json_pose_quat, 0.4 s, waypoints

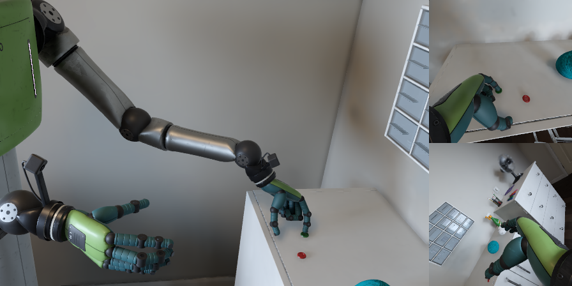R 474 -234 243, 83 55 -7, 55 -83 -3, 96, tips 15 -12 123, 21 106 124, 4 106 125, -13 107 122, -28 104 102. L 748 93 23, 18 -55 -82, -89 -44 10, 46, tips 15 -5 123, 15 -88 123, 6 -43 74, -10 -40 66, -21 -39 60. Camera 615 -766 674, -8 89 -45, 99 13 7
{"right": {"position": [0.474, -0.234, 0.243], "rotation": [0.206, -0.703, -0.201, -0.650], "gripper": 0.096, "thumb": [0.015, -0.012, 0.123], "index": [0.021, 0.106, 0.124], "middle": [0.004, 0.106, 0.125], "ring": [-0.013, 0.107, 0.122], "little": [-0.028, 0.104, 0.102]}, "left": {"position": [0.748, 0.093, 0.023], "rotation": [0.198, 0.815, -0.493, 0.230], "gripper": 0.046, "thumb": [0.015, -0.005, 0.123], "index": [0.015, -0.088, 0.123], "middle": [0.006, -0.043, 0.074], "ring": [-0.010, -0.040, 0.066], "little": [-0.021, -0.039, 0.060]}}

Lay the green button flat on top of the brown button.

{"left": {"position": [0.750, 0.096, 0.031], "rotation": [0.196, 0.815, -0.494, 0.231], "gripper": 0.023, "thumb": [0.017, -0.021, 0.106], "index": [0.017, -0.070, 0.107], "middle": [0.006, -0.043, 0.073], "ring": [-0.010, -0.040, 0.065], "little": [-0.022, -0.039, 0.059]}}
